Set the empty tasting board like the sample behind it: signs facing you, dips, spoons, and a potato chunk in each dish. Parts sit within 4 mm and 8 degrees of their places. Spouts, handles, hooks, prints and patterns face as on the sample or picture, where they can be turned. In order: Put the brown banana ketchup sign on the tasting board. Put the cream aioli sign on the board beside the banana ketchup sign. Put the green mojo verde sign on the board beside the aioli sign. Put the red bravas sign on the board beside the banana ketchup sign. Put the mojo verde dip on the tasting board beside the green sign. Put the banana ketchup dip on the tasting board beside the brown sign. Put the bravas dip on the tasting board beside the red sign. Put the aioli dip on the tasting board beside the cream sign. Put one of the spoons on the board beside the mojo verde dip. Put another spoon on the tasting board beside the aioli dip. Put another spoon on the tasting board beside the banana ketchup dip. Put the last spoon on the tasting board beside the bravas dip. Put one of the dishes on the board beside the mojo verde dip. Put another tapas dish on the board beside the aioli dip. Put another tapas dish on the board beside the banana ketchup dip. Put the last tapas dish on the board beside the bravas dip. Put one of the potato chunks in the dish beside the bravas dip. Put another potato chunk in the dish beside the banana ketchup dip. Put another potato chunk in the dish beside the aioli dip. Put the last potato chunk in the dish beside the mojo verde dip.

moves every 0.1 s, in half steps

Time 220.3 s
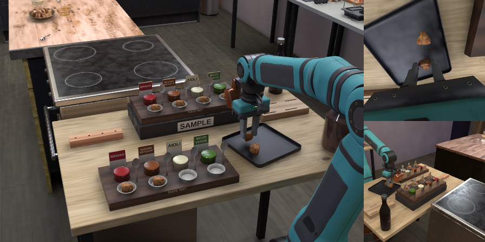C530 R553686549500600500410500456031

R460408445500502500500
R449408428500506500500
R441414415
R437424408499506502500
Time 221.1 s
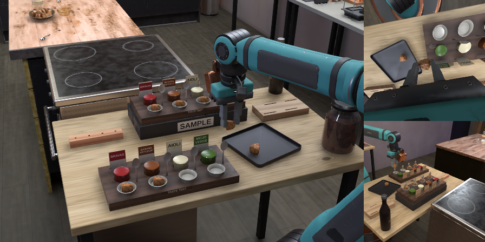C530 R533660520500600501408501461031

R445490405497506501500
R443500407499506502500
R439510411
R428528420497506501500
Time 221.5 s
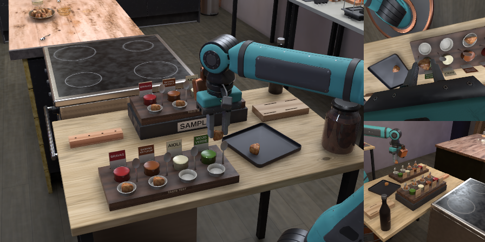C530 R523659503500600501407501464031

R416546434497506501500
R413564459
R419576483498504499500
R443570499
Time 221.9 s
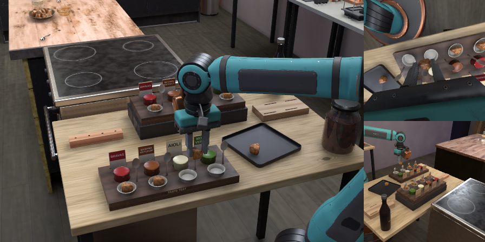C530 R508669495500600501406501467031

R470556502
R490530499
R499514497
hold
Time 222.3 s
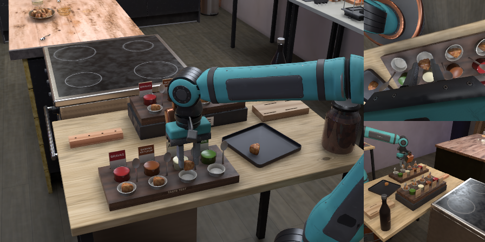C530 R504677495501600500405501468031

hold
hold
R500502500
R500508500501500503500
R501518498
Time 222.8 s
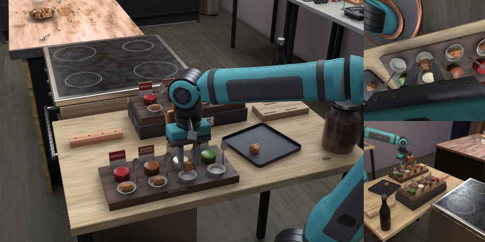C530 R504678495500600500405500468031

R501526498
R501530498
R500528500
R501522498
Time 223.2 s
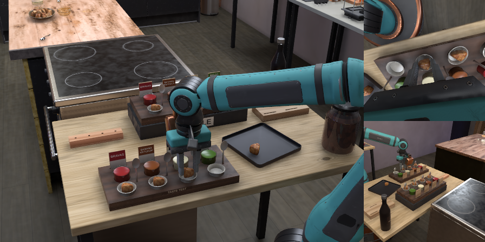C530 R504683495500600500405500468031

R501514498
R501508498
hold
hold
hold
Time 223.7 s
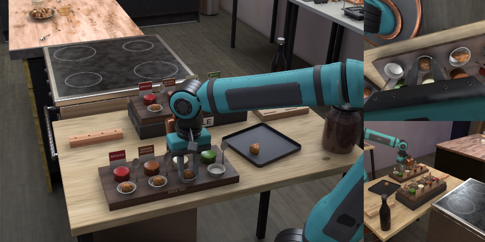C530 R504685495500600500405500468031

R501498498500500500509
hold
hold
hold
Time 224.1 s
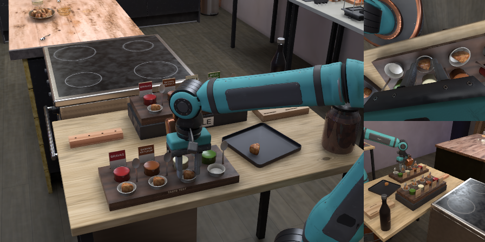C530 R504685495500600500405500468040

hold
hold
R500488500
R503472499
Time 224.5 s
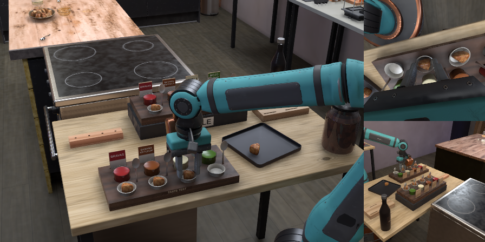C530 R504685495500600500405500468040

R506446500
R516426501500502500500
R540412507500508500500
R565412514500514500500
